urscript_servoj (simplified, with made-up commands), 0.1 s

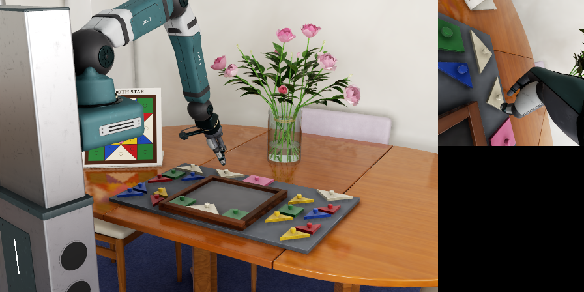R joints -13 65 98 -24 -33, 639 125 777, 22 -29 -93, 78 63 -1, 11, tips 15 29 124, 15 65 125, 6 44 73. Torso joints 703. Base. Camera -628 -1034 1338, 70 65 -29, 68 -73 -1
servoj([-0.2220, 1.1259, 1.7090, -0.4146, -0.5807])
rq_move(226)
set_thumb([0.015, 0.029, 0.124])
set_index([0.015, 0.065, 0.125])
set_middle([0.006, 0.044, 0.073])
set_torso([0.703])
set_base([0.000, 0.000, 0.0000])

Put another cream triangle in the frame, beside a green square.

servoj([-0.2264, 1.1799, 1.6245, -0.3937, -0.6018])
rq_move(227)
set_base([0.000, 0.000, 0.0005])
